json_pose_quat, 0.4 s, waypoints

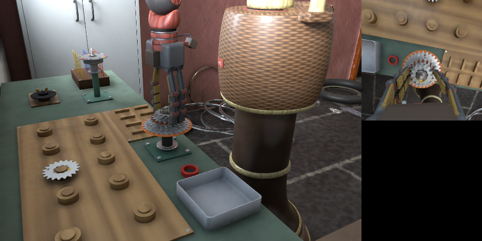R 452 345 110, -1 0 -100, 48 -88 0, 71. Camera 554 1088 421, -17 -90 -41, -98 18 0
{"arm": {"position": [0.452, 0.345, 0.110], "rotation": [0.001, 0.968, 0.250, -0.003], "gripper": 0.071}}

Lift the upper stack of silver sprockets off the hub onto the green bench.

{"arm": {"position": [0.452, 0.344, 0.116], "rotation": [0.002, 0.968, 0.250, 0.002], "gripper": 0.060}}
